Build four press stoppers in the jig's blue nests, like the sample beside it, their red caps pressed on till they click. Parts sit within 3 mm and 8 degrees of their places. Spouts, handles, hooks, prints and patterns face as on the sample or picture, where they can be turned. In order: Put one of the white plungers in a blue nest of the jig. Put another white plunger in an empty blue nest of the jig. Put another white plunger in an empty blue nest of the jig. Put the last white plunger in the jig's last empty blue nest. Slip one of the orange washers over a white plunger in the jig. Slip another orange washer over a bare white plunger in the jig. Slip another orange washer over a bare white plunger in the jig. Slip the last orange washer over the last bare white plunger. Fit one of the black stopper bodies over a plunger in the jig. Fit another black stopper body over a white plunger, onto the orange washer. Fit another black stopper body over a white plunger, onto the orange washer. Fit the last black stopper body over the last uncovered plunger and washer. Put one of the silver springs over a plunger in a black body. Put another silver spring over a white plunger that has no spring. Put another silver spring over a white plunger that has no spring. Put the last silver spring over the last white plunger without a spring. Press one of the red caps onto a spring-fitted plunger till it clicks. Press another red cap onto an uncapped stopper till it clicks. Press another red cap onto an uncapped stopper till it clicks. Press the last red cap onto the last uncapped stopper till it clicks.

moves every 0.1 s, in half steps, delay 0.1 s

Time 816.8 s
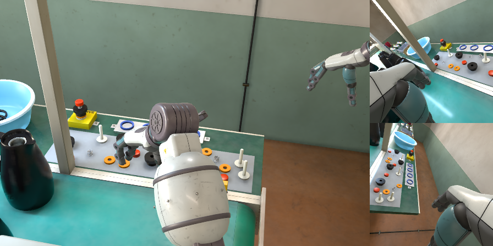C536 R622669531500600501424500565119t521486652i530630654m506630655e749613471 L479679449500600500576500435119t521513652i530370654m506370654e529681336

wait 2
B500499501
B500498501
B500496502
B501495503
B501494503
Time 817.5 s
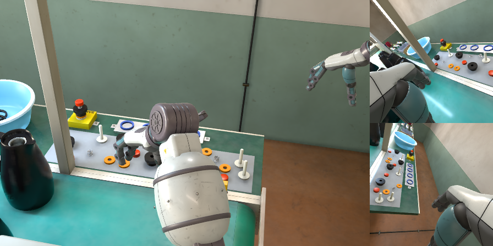C536 R622669532500600501423500564119t521486652i530630654m506630655e749613473 L479679449500600501576500435119t521513652i530370654m506370654e530681336

B501494504
B501492505
B501491505
B501490505
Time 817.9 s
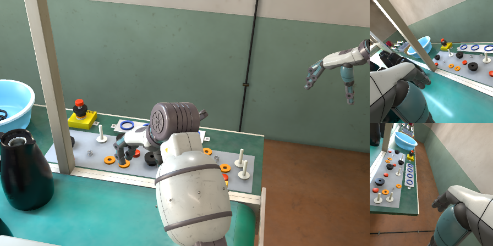C536 R621669534500600501423500563119t521486652i530630654m506630655e749613477 L479679449500600500577500436119t521513652i530370654m506370654e531681338

B501489506
B502488508
B502486508
B502485508
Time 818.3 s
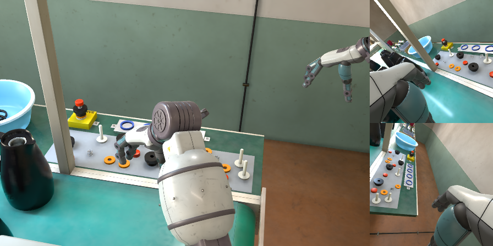C536 R620669538500600501421500562119t521486652i530630654m506630655e748613483 L480679450500600500578500438119t521513652i530370654m506370654e534681339

B502485509
B502484510
B502482510
B502481511
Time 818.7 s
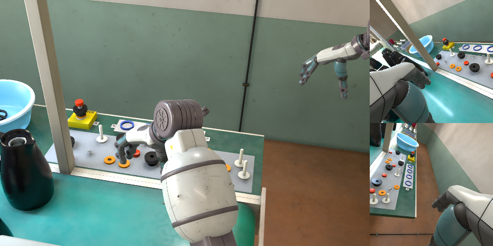C536 R618669543500600501420500560119t521486652i530630654m506630655e748613492 L480679451500600500580500440119t521513652i530370654m506370654e538681342

B503480512
B503480512
B503479512
B503477513
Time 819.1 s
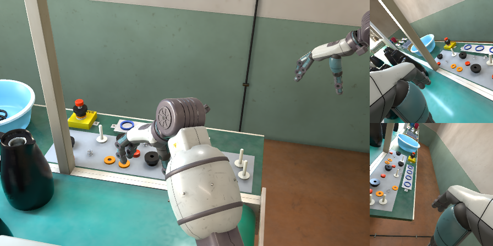C536 R615669549500600501418500557119t521486652i530630654m506630655e747613502 L481679452500600500582500443119t521513652i530370654m506370654e542681345

B503476514
B503475514
B503475515
B503474516
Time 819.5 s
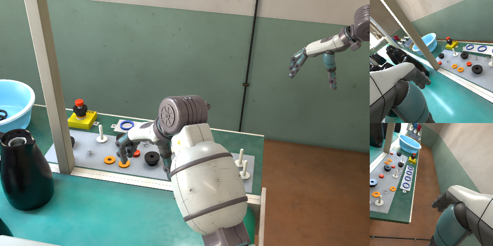C536 R612669556500600501416500554119t521486652i530630654m506630655e745613515 L482679454500600500584500446119t521513652i530370654m506370654e547681350

B504473516
B504472516
B504471517
B504470517
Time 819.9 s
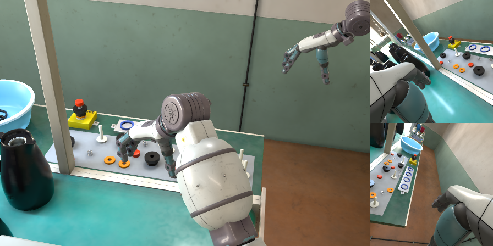C536 R607669563500600501413500549119t521486652i530630654m506630655e742613530 L482679455500600501587500450119t521513652i530370654m506370654e552681355

B504469518
B504469518
B504468519
B504467519
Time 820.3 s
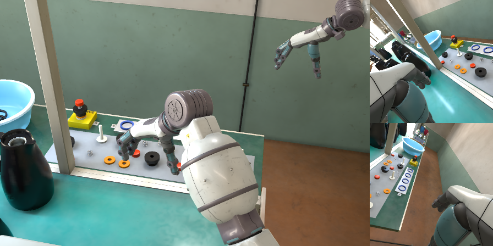C536 R602669572500600501411500545119t521486652i530630654m506630655e739613546 L483679458500600500589500455119t521513652i530370654m506370654e558681361

B505466520
B505466520
B505465520
B505465520
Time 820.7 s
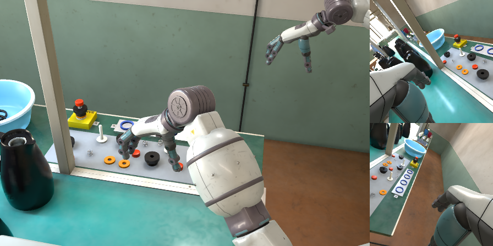C536 R596669581500600501408500539119t521486652i530630654m506630655e733613563 L483679460500600500592500460119t521513652i530370654m506370654e564681368

B505464521
B505463522
B505462522
B505462522
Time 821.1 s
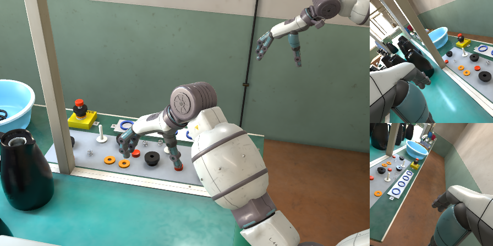C536 R588669590500600501406500534119t521486652i530630654m506630655e727613581 L484679462500600500594500466119t521513652i530370654m506370654e570681376

B505462522
B506461523
B506461523
B506460523
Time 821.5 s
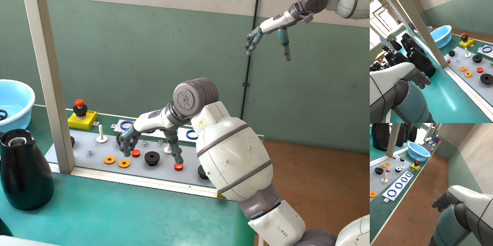C536 R580669600500600501404500527119t521486652i530630654m506630655e718613600 L484679465500600500596500472119t521513652i530370654m506370654e576681384

B505460523
B505460524
B506459524
B506459524
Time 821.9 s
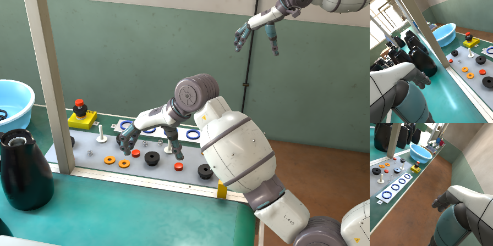C536 R570669609500600501402500521119t521486652i530630654m506630655e709613619 L484679468500600500598500479119t521513652i530370654m506370654e582681394

B506458524
B506458525
B506458525
B506458524
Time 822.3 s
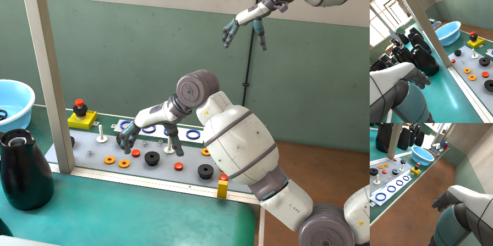C536 R559669618500600501401500513119t521486652i530630654m506630655e697613637 L484679471500600500599500486119t521513652i530370654m506370654e587681404

B506458524
B506458525
B506457525
B506457525
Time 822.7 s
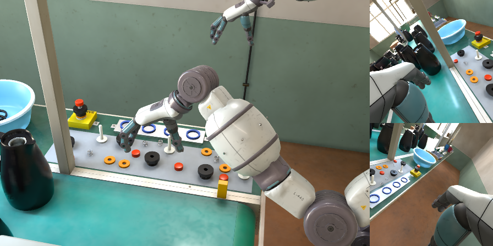C536 R548669626500600501400500506119t521486652i530630654m506630655e684613656 L483679474500600500600500494119t521513652i530370654m506370654e591681415

B506457525
B506457525
B506457525
B506458525
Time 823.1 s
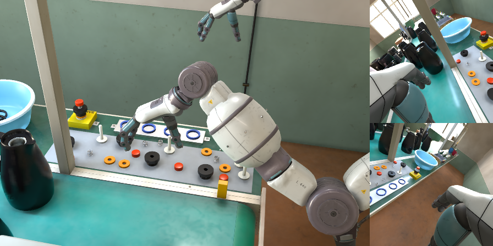C536 R536669633500600501400500499119t521486652i530630654m506630655e669613673 L483679477500600500600500501119t521513652i530370654m506370654e594681426

B506458525
B506457525
B506457525
B506458525
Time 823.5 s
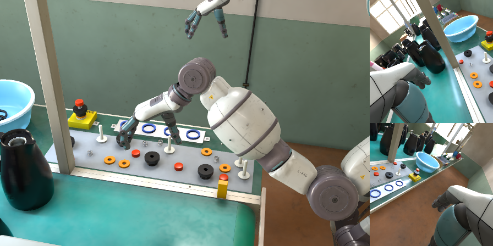C536 R524669639500600501400500491119t521486652i530630654m506630655e653613689 L482679479500600500600500508119t521513652i530370654m506370654e597681437

B506458524
B506458524
B506458524
B506459524
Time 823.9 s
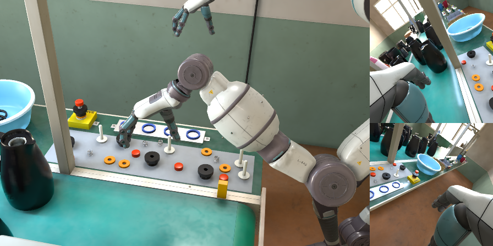C536 R511669645500600501401500484119t521486652i530630654m506630655e637613703 L481679482500600500599500516119t521513652i530370654m506370654e599681448

B505459524
B505459524
B506459524
B506460523
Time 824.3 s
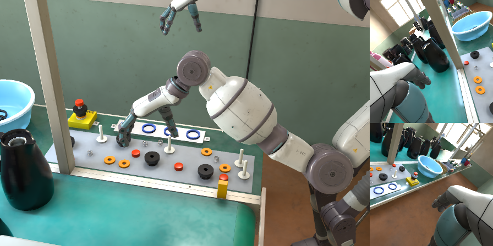C536 R498669649500600501403500477119t521486652i530630654m506630655e620613717 L480679485500600500597500523119t521513652i530370654m506370654e600681459

B506461523
B505461523
B505461523
B505462522
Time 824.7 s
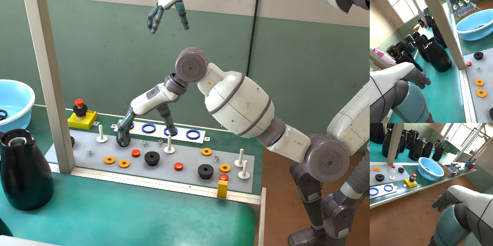C536 R485669652500600501404500471119t521486652i530630654m506630655e602613728 L478679487500600500596500529119t521513652i530370654m506370654e600681470

B505462522
B505463522
B505463522
B505464521
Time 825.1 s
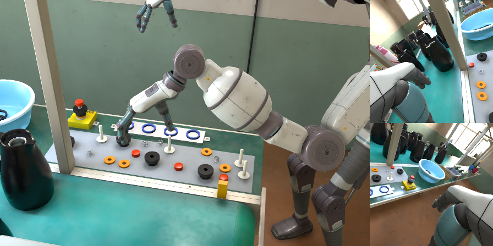C536 R473669655500600501407500464119t521486652i530630654m506630655e585613738 L477679490500600500594500535119t521513652i530370654m506370654e599681480

B505465520
B505466520
B505466520
B505466520
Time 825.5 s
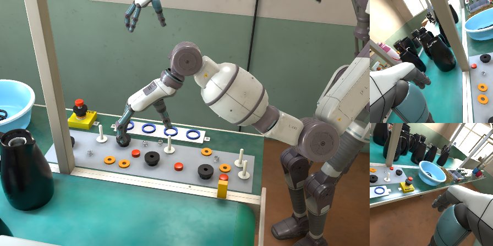C536 R462669656500600501409500459119t521486652i530630654m506630655e569613746 L475679491499600500591500541119t521513652i530370654m506370654e598681489

B504467519
B504468518
B504469518
B504470518
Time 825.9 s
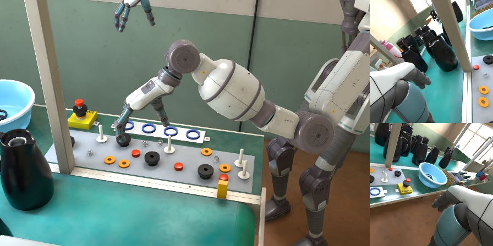C536 R451669657500600501411500454119t521486652i530630654m506630655e553613752 L474679494500600500589500546119t521513652i530370654m506370654e597681498

B504471517
B504471516
B504472516
B504473516
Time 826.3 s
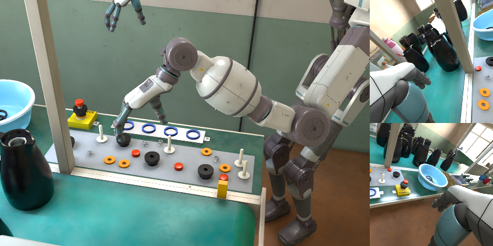C536 R442669657500600501414500450119t521486652i530630654m506630655e539613757 L472679495499600500586500550119t521513652i530370654m506370654e595681505

B503474515
B503475515
B503476514
B503477514
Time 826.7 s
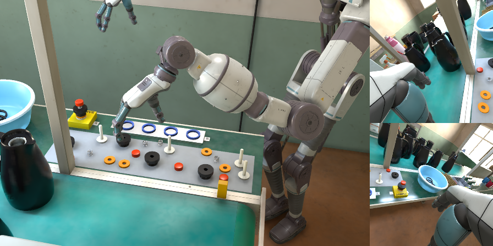C536 R433669657500600501416500446119t521486652i530630654m506630655e526613761 L471679496500600500584500554119t521513652i530370654m506370654e593681512

B503478513
B503479512
B503479512
B502480511
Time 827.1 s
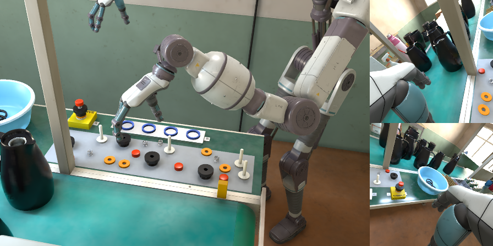C536 R426669656500600501418500443119t521486652i530630654m506630655e515613764 L470679497500600500582500557119t521513652i530370654m506370654e591681517

B502482511
B502483510
B502484510
B502485509
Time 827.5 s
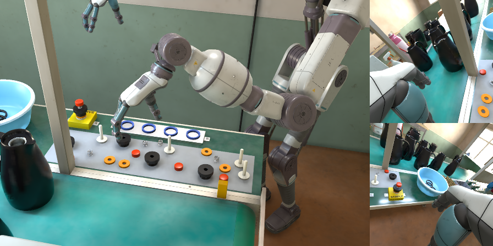C536 R420669656500600501420500440119t521486652i530630654m506630655e506613766 L469679498500600500580500560119t521513652i530370654m506370654e590681522

B502486508
B502487507
B502488507
B501489506
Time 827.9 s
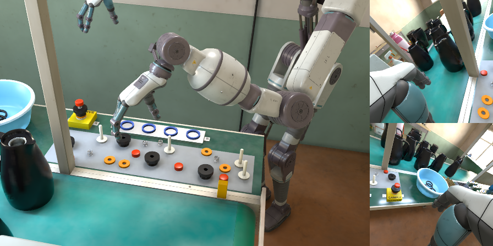C536 R416669655500600501421500438119t521486652i530630654m506630655e499613767 L468679499500600500579500562119t521513652i530370654m506370654e589681525

B501490506
B501491505
B501493504
B501494503
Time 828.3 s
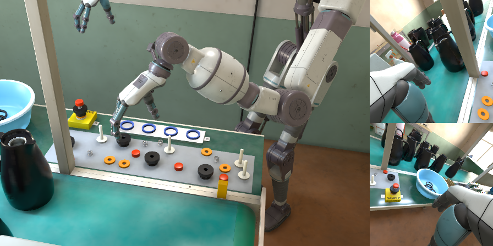C536 R412669655500600500422500437119t521486652i530630654m506630655e494613768 L468679499500600500578500563119t521513652i530370654m506370654e588681527

B501495503
B500496503
B500497502
hold
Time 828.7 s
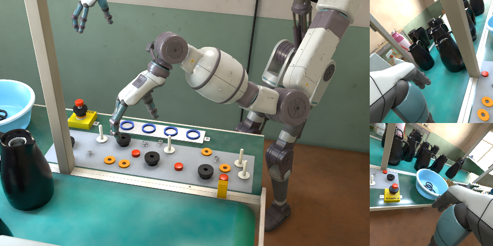C536 R411669654500600501423500436119t521486652i530630654m506630655e492613768 L468679499500600500577500564119t521513652i530370654m506370654e587681528

hold
hold
hold
Rm500499500
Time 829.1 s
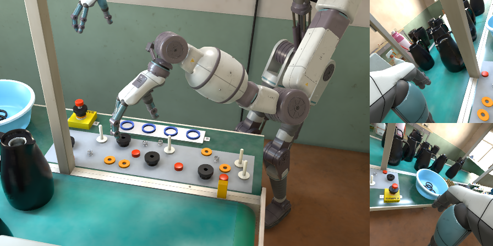C536 R411669654500600500423500436119t521486652i530630654m506630655e492613769 L468679499500600500577500564119t521513652i530370654m506370654e587681528

Ri497500500m500482500
Ri494500500m500450485
Ri493500499m502433457
Ri494500499m503445442
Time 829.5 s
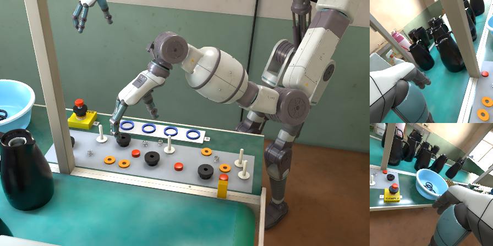C536 R411669654500600500423500436105t521486652i526629653m505595648e492613769 L468679499500600500577500564119t521513652i530370654m506370654e587681528

Rm503473455
Rm501493478
Rm500499493
hold
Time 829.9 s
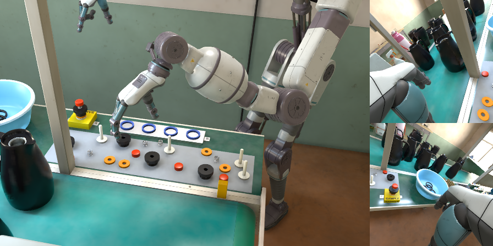C536 R411669654499600500423500436085t521486652i521629653m508555594e492613769 L468679499500600500577500564119t521513652i530370654m506370654e587681528

hold
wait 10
R503502482t500503501i500490502 L517500495500498500500
R505502466t500506501i500487502 L534500491
R506500460t500509501i500485501e461360470 L544500486500498500500
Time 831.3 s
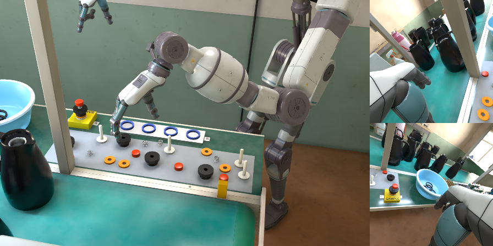C536 R411670652500600500423500436082t521487652i521624654m508555593e489601767 L470679499500600500577500564119t521513652i530370654m506370654e590683528

R509504453t500511500i500488500e462376456 L550502483500496498500
R512520439t500511500i500489500 L563502482500494498500
R510522427498500500500t500511500i500489500 L569494481500494500500
R514534417t500511500i500489500 L582506477502494498500
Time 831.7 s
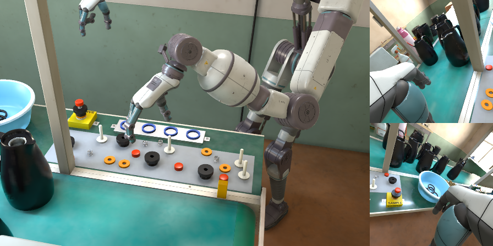C536 R413671641499600500423500436060t522501653i521608654m508555593e480577753 L482678496500600499575501567119t521513652i530370654m506370654e599686526

R514534409t500511500i500489500 L594504470502494498500
R515534401t500511500i501489500 L602498467500492500500
R518540398t500511500i501489500 L606500470500492500500
R518542398t500511500i501489500 L608498470500492498500
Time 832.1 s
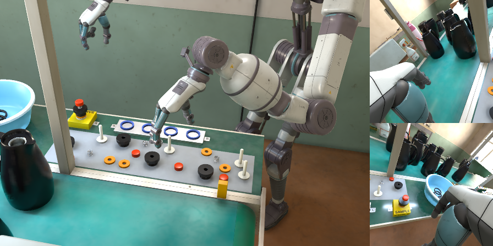C536 R417679621500600501423500436040t522514653i522594654m508555593e468568731 L502679490499600500571501570119t521513652i530370654m506370654e616690524

R518544398t500510500i501489500 L608498468500492498500
R516544399t500510500i500496500 L608500468500492498500
R516544399t500510500i500496500 L608502468502492498500
R516544399t500510500i500497500 L608500468502490498500
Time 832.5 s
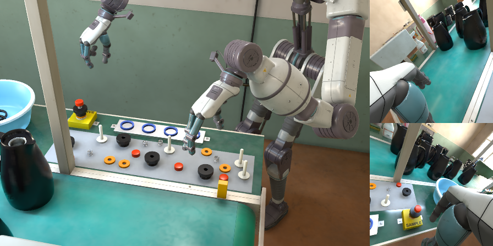C536 R421689599500600501423501436023t521526653i523584655m508555593e459570707 L525679484500600500567501574119t521514652i530370654m506370654e635692523

R516544399t500501500 L608500468500490498500
R516546399500502500500t501509498i502487497m500500497 L608500468500492500500
R515548401t500501500i500499500m500499500 L608500468500492500500
R515550401t500502500i500500501m500500501 L610500469500492498500
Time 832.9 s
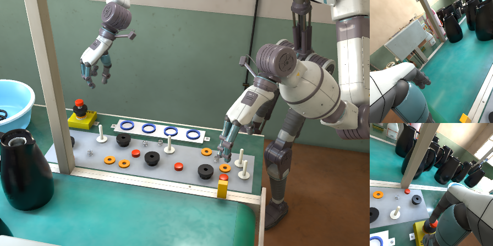C536 R425698578501600501423501437011t522534652i524576653m508555591e454576684 L548679477499600500562501579119t521514652i530370654m506370654e655693525

R515552401t500509498i501494498m500500499 L608500470500492498500
R513550413t499499501i499503501m500500501 L608500470500492498500
R510548431t499500501 L608500468500490498500
R505536456 L608500470500490500500
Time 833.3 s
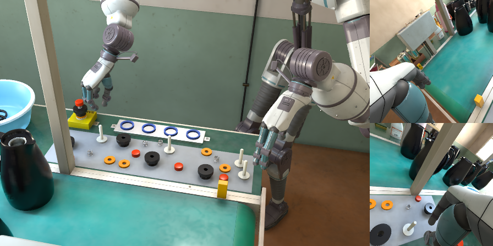C536 R428709558501600501423501437007t522538652i524576654m508554592e454584664 L571679471500600500557500582119t521514652i530370654m506370654e673691530

R502516482t500499500 L608500470500492500500
R498500498i500501500 L599500473500492498500
L584498478500494498500
L556500485500496498500
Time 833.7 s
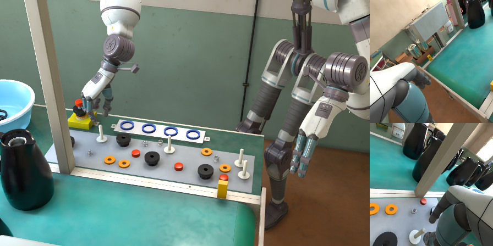C536 R429712554500600500423501437012t521535653i523580655m508554593e454586661 L593679465499600500552500585119t521514652i530370654m506370654e687690537

L526502491
hold
hold
hold
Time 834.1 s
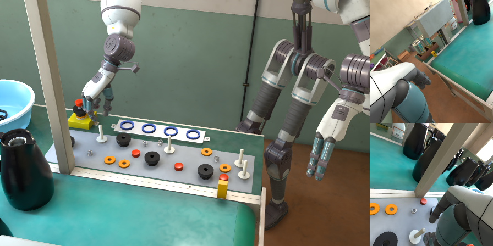C536 R429713554500600500423500437012t521535653i523581655m508554593e454586661 L598679464500600500551500586119t521514652i530370654m506370654e689690538

hold
R500502500500486502500
R500504500500472502500
R500506502500464500500
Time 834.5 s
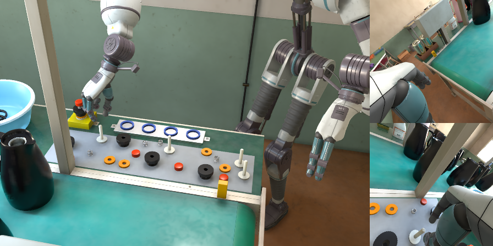C536 R429713554499600500427500432012t521535653i523581655m508554593e454586662 L598679464500600500551500586119t521514652i530370654m506370654e689690538

R500506500498464498500
R497512493498478498500e498508498
R496518487500492500500e496526497 L500500500
R500532492e496536497
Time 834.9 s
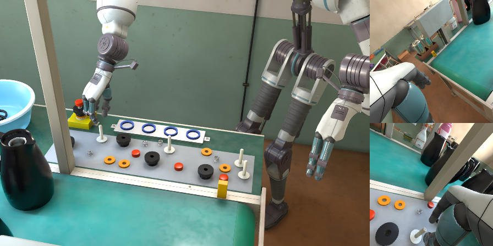C536 R429715553500600500442500419012t521535653i523581655m508554593e454587661 L598679464500600500551500586119t521514652i530370654m506370654e689690538

R499534496e498536500
R500538500
R502534500t500501500i500497500
R500522500t500505500i500494500
